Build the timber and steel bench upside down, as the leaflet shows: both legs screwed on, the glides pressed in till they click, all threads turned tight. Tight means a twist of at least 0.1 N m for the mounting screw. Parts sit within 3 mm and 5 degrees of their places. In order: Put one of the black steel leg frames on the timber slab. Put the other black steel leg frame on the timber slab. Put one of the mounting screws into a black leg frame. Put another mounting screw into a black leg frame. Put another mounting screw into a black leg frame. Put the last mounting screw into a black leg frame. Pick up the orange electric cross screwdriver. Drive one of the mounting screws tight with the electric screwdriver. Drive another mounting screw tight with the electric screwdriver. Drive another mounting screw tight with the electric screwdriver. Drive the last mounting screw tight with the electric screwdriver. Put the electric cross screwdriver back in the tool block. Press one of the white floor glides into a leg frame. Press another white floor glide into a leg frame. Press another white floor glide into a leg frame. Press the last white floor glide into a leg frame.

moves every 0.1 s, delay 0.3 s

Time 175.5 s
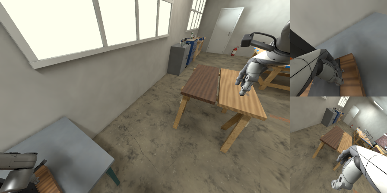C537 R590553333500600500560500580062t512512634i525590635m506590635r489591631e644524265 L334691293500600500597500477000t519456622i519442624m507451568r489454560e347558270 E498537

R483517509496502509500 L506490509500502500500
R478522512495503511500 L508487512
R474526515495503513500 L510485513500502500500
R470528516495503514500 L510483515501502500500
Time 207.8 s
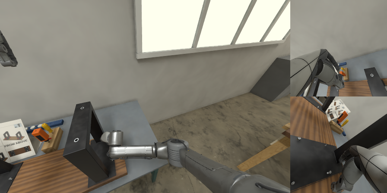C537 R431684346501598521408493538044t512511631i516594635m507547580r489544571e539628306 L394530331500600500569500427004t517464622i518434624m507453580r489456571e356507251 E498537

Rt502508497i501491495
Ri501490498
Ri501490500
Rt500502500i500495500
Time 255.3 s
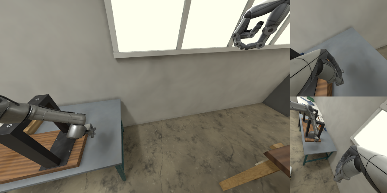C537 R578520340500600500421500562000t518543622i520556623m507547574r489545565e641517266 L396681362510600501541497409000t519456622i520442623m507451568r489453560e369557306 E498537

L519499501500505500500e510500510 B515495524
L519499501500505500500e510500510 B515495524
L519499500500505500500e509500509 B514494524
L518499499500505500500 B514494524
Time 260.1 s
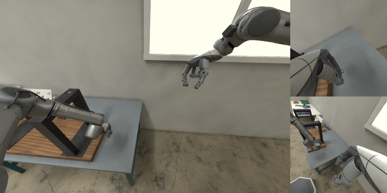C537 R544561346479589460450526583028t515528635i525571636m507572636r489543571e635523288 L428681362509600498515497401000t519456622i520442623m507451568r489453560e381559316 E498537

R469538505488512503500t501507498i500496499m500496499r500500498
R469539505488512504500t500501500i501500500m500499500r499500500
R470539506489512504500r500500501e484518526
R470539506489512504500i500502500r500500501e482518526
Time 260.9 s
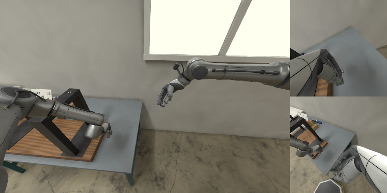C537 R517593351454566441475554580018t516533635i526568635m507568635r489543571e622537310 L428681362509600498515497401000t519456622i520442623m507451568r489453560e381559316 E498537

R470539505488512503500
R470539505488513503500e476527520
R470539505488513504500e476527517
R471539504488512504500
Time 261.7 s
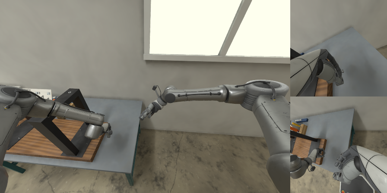C537 R490626355428537441492580560019t516533635i525568635m507568635r489543571e604561326 L428681362509600498515497401000t519456622i520442623m507451568r489453560e381559316 E498537

R471538504488513503500
R472537504488513503500e472532504
R471537504488513504500e470533502
R471537504488513503500
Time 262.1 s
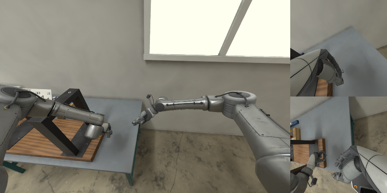C537 R477642358416522450497590544019t516533635i525568635m507568635r489543571e593576329 L428681362509600498515497401000t519456622i520442623m507451568r489453560e381559316 E498537

R472536503488512503500
R473536503487512503500
R473536503487513503500
R472536503488513503500
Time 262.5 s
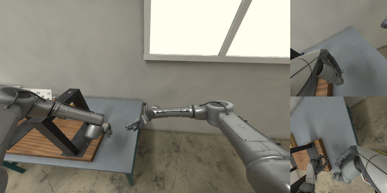C537 R464658360408509462498596527019t516533635i525568635m507568635r489543571e581591329 L428681362509600498515497401000t519456622i520442623m507451568r489453560e381560316 E498537

R473535503488513503500
R476532503489512503500
R480526502491510502500
R485519501493507501500
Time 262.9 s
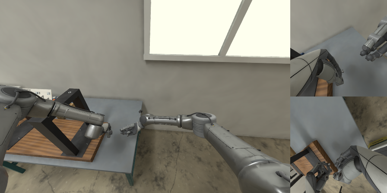C537 R451673362403498478496600508019t516533635i525568635m507568635r489543571e567607324 L428681362509600498515497401000t519456622i520442623m507451568r489453560e381560316 E498537

R491512501495505501500
R496506501
R499501500500502500500
R501499499
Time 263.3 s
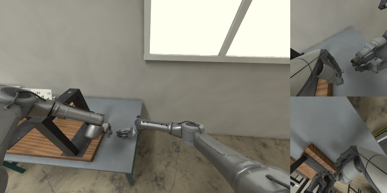C537 R444682363401493489493600497019t516533635i525568635m507568635r489543571e556615319 L428681362509600498515497401000t519456622i520442623m507451568r489453560e381560316 E498537

hold
hold
hold
R501498499
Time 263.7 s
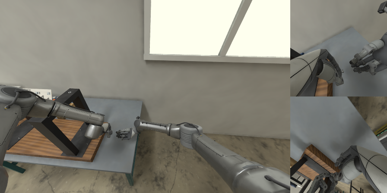C537 R444683364401493490493600497019t516533635i525568635m507568635r489543571e556615319 L428681362509600498515497401000t519456622i520442623m507451568r489453560e381560316 E498537

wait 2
R498497497500502498500
R494495495500505497500e498485512
R489494494500507495500e494475517
R487494492499508494500e485465521
R486495493499507496500e477464519 Lt502495498i500504498
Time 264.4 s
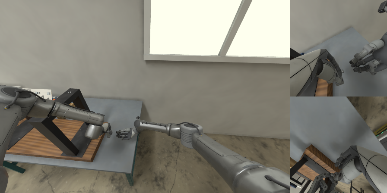C537 R443682363400495492495600497019t516533635i525568635m507568635r489543571e556612321 L428681362509600498515497401000t519456622i520442623m507451568r489453560e381560316 E498537

R486496495500505497500e473472513
R488497497e479487504
R492497498
R496499498
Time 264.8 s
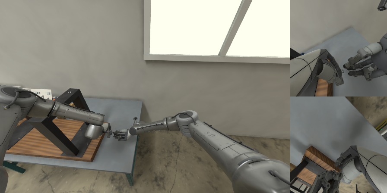C537 R437681362400501503501600496019t516533635i525568635m507568635r489543571e548597330 L428681362509600498515497401000t519456622i519442623m507451568r489453560e381559316 E498537

R498499498
R499498498
R499498498
hold
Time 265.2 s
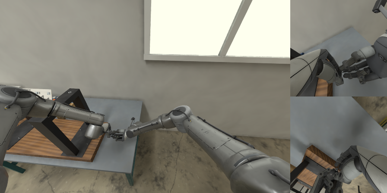C537 R434681362400502504502600496019t516533635i525568635m507568635r489543571e544596329 L428681362509600498515497401000t519456622i519442623m507451568r489453560e381559316 E498537

hold
hold
hold
hold
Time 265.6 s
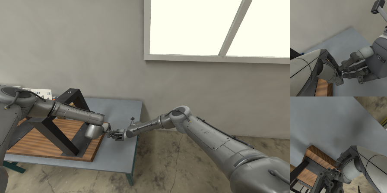C537 R433681362400502504502600496019t516533635i525568635m507568635r489543571e544596329 L428681362509600498515497401000t519456622i519442623m507451568r489453560e381559316 E498537

R501498497
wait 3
Rt501505500i500497500m500497500
Rt501506500i500496500m500495500
Rt501506500i500496500m500495500
Rt501506500i500495500m500495500
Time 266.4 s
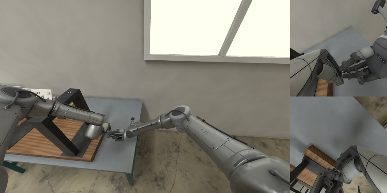C537 R433681361400502504502600496017t516534635i525567635m507567635r489543571e544596329 L428681362509600498515497401000t519456622i519442623m507451568r489453560e381559316 E498537

Rt501506500i500495500m500495500
Rt501506500i500499500m500495500
Rt501507499i500501500m500495500
Rt501506498i499497499m500499499
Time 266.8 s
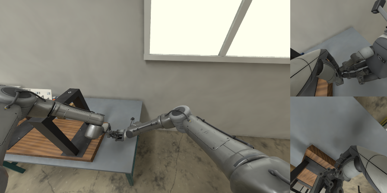C537 R433681361400502504502600496006t517540635i526563636m507561636r489543571e544596329 L428682362509600498515497401000t519456622i519442623m507451568r489453560e381560316 E498537

Rt501508497i499495499m500498498r500500497 Lt502497499i500502499m500500501r500500501
Rt501507497 Lt502497499m500501502r500501502
Rt501508498i500495499m500497499r500500497 Lt501498500i500501500m500501503r500501503
Rt501507498r500500497 Lt501498499m500501504r500501503
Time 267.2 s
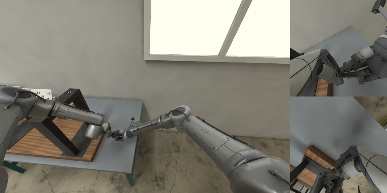C537 R433681361400502504502600496003t517541635i526562636m507559635r489543571e544596329 L428682362509600498515497401000t519456622i519442623m507451568r489453560e381560316 E498537

Rt501507498 Lt501498499
Rt501507498r500501498 Lt501498499r500501502
Rt501507498r500501498 Lt501497499m500500501
Rt501507498 Lt501497499m500500501
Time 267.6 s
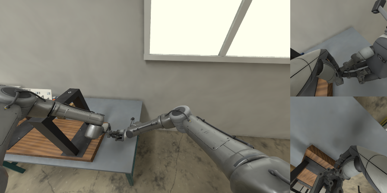C537 R433681361400502504502600496002t517542635i526561636m507558635r489543566e544596329 L428681362509600498515497401000t519456622i519442624m507453572r489455564e381559316 E498537

Rt501507498 Lt501497499
Rt501507498 Lt501497499i500502499
Rt501507498 Lt501497499
Rt501507498 Lt501497499
Rt501507498 Lt501497499
Rt501507498i498495498 Lt501497499
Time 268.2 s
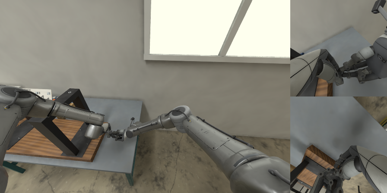C537 R433681361400503504502600496002t517542635i527561636m507558635r489544565e544596329 L428681362509600498515497401000t519456622i519442624m507453573r489456565e381559316 E498537

Rt501507498 Lt501497499
hold
Ri499496499 Lt501498499m500500501r500500501
Rt501508498 Li500501500m500500502
Rt501508498 Lt501499499r500500501
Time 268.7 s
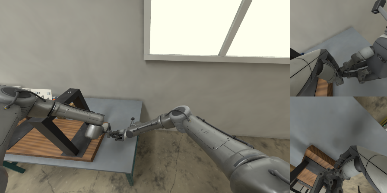C537 R433681361400503504502600496002t517542635i526561636m507558635r489544565e544596329 L428681362509600498515497401000t519456622i519442624m507453573r489456565e381559316 E498537

Ri499495498 Lm500500502r500500501
Rr500501499
Lr500500501
Rt501507498i499496499 Lm500500501
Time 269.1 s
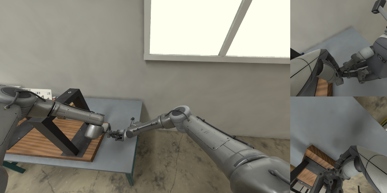C537 R433681361400502504502600496002t517542635i526561636m507558635r489544565e544596329 L428681362509600498515497401000t519456622i519441624m507453574r489456566e381559316 E498537

Rt501507498 Lt500499500
Lt500499500i500501500m500500499
Rt501508497i499495498 Lt500501500i500499500m500500499r500500499
Rt501509497i499494498
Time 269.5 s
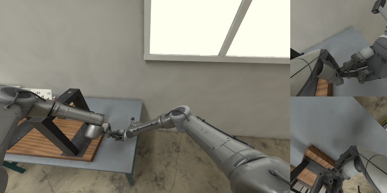C537 R433681361400502504502600496002t517542635i526561636m507558635r489545564e544596329 L428681362509600498515497401000t519456622i519441624m507453575r489456567e381559316 E498537

Rt501509497i499495498r500500499 Lt500502500i500498500
Rt501507498i499496499 Lt500502500i500498500
Rt501508498 Lt499506500i499495500
Rt501509497i499495498 Lt498511500i499492500m500500502r500501503
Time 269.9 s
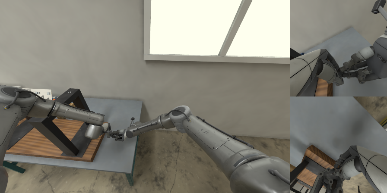C537 R433681361400502504502600496001t517542635i526560636m507558635r489545564e544596329 L428681362509600498515497401000t518457622i519441624m507453575r489456566e381559316 E498537

Rt501510497 Lt498514500i499492500r500501504
Rt501506498i499495498 Lt498512500m499500502
Rt500506499r500500501 Lt499509500m499499504r500500502
Rm500499500 L500499499t500500501
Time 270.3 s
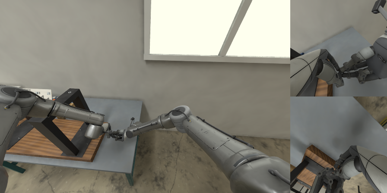C537 R433681361400503504502600496000t517543635i526561636m507558635r489545563e544596329 L428681362509600498515497401004t517464622i518434624m507454576r489456568e381559316 E498537

R501498498 Lt501496501r500500501
L499499499m500500501
L499499499
L498499499
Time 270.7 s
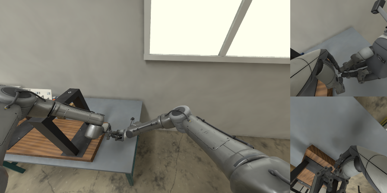C537 R433681361400502504502600496001t517543635i527561636m507558635r489545564e544596329 L428681362509600498515497401015t516472622i518430624m506453579r489456571e381559316 E498537

L498499499
L497499498
L496500498
L494500498
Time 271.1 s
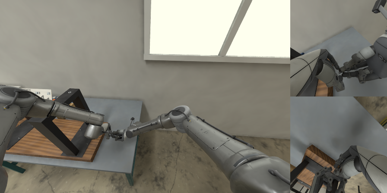C537 R433681361400502504502600496001t517543635i527561636m507558635r489545564e544596329 L427681362509600498515497401011t516469623i518430624m507453580r489457571e381559315 E498537

L493499499
L493499499
L494499499
L495500498
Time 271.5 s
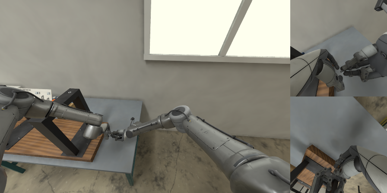C537 R433681361400502504502600496001t517543635i527561636m507558635r489545564e544596329 L425682361509600498515497401011t516469623i518430624m507453580r489457571e379559314 E498537

L496499498
L498499499
hold
hold
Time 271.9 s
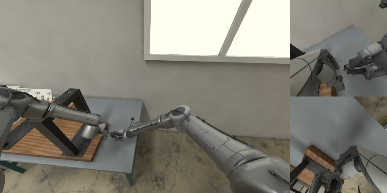C537 R433681361400502504502600496001t517543635i527561636m507558635r489545564e544596329 L422682361509600498515497401011t516469623i518430624m507453580r489457571e378559313 E498537

R501498499502498499500 L501498499500499501500
R501498500504496499500 L501497498500498501500
R502497501506494498500 L501496497500497501500
R503498502507492497500 L500496497500496502500
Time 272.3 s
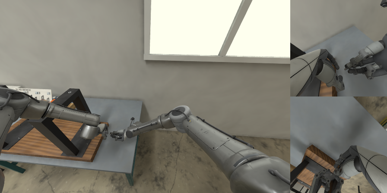C537 R433681361400503503503600497001t517543635i527561636m507558635r489545564e544596329 L422682361509600498515497401011t516469623i518430624m507453580r489457571e378559313 E498537

R502497504509490497500 L500495497500495502500
R503498505510489497500 L501495497500495503500
R503498505511488497500 L501495497500495503500
R503498504511488496500 L501496496500495503500
